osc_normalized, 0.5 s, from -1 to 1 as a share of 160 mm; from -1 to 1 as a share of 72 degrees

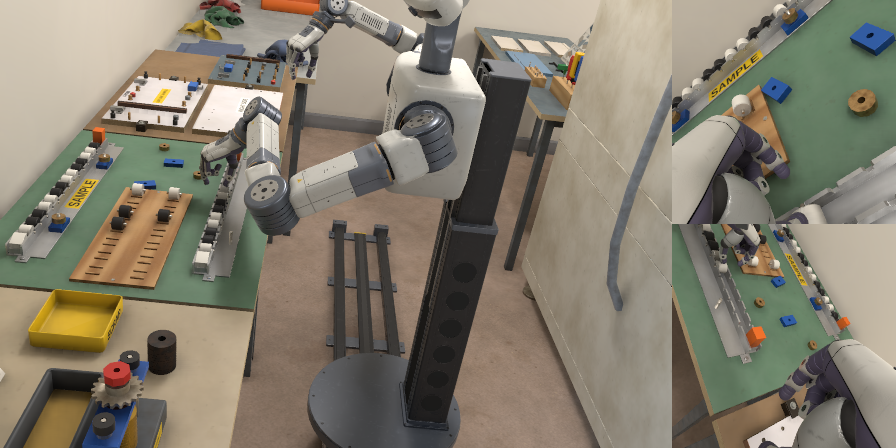R 351 -440 226, 1 0 -100, 77 64 0, 25, tips 15 19 124, 15 75 125, 6 43 74, -10 40 66, -21 39 59. L 528 -52 42, 0 -1 -100, -100 0 0, 19, tips 14 -23 123, 15 -72 126, 6 -43 74, -10 -41 66, -21 -38 59. Base. Camera 301 1512 813, -5 -88 -48, -99 -1 12

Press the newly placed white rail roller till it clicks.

[0.000, 0.000, 0.000, 0.000, 0.000, 0.000, 0.49, 0.000, 0.000, 0.000, 0.000, 0.000, 0.000, 0.000, 0.000, 0.000, 0.000, 0.000, 0.000, 0.000, 0.000, 0.000, 0.020, 0.023, 0.133, 0.000, 0.000, 0.000, 0.29, 0.006, 0.073, 0.006, 0.001, -0.045, 0.000, 0.000, 0.000, 0.000, 0.000, 0.000, 0.000, 0.000, 0.000, 0.000, 0.000, 0.000, 0.000]
